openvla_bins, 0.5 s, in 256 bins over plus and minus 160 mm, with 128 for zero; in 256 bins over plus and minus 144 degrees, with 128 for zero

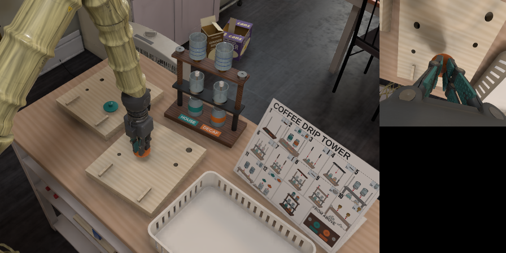R -164 67 1396, -2 67 75, 82 43 -37, 11. Base. Camera 2089, 2 -67 -75

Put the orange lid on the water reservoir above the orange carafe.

190 43 93 128 127 128 15 128 128 128
